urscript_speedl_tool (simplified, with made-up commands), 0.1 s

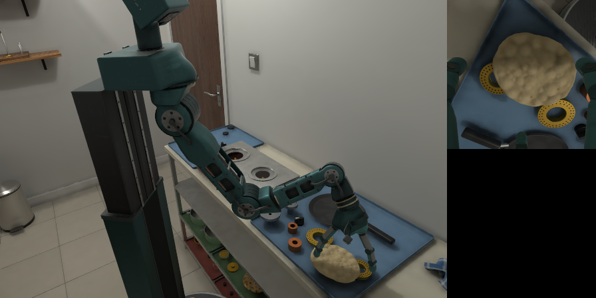R 316 701 662, 0 100 0, -59 0 81, 148, tips 0 -86 152, 74 43 152, -74 43 151. Base. Camera 789, -3 46 89, 100 7 0

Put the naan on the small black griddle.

speedl(in_tool([0.046, 0.018, 0.050, 0.00, 0.00, 0.04]), a=5)
rq_move(0)
set_thumb([0.000, 0.000, 0.000])
set_index([0.000, 0.000, 0.000])
set_middle([0.000, 0.000, 0.000])
set_base([0.000, 0.000, 0.00])
